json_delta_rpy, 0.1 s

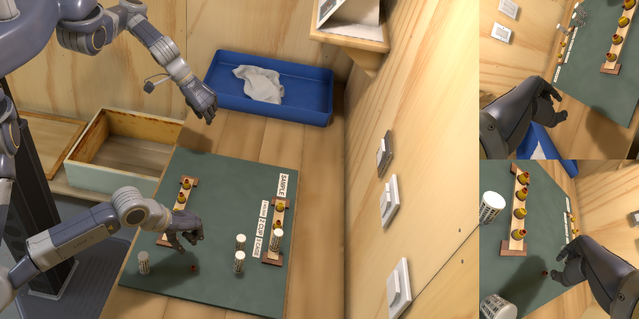R 475 -156 87, 28 -19 -94, 56 83 0, 11, tips 15 28 125, 15 65 126, 7 44 74, -9 40 65, -22 39 59. L 415 249 165, 18 27 -95, -84 54 0, 11, tips 15 -29 124, 15 -65 125, 7 -43 74, -9 -40 66, -22 -39 60. Base. Camera 624 -722 996, -6 70 -71, 98 18 10

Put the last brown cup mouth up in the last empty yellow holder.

{"right": {"position": {"x": 7.1, "y": -7.5, "z": -9.1}, "rotation": {"roll": 0.1, "pitch": 0.3, "yaw": -1.5}}}
